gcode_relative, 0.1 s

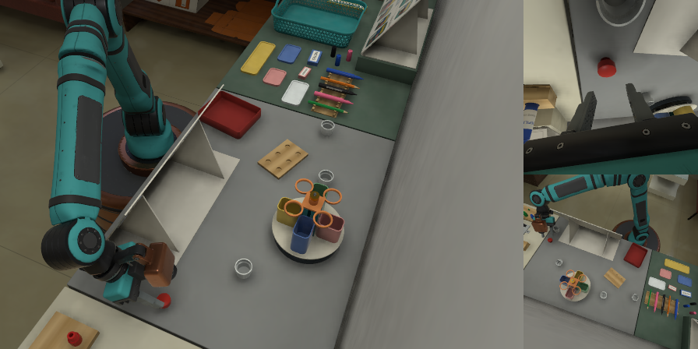R 673 -502 72, 46 31 -84, -56 83 0, 47. Base. Camera 1049 -691 932, -35 52 -78, 81 58 3

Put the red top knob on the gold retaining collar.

G91 G1 X-0.7 Y-0.6 Z-0.2
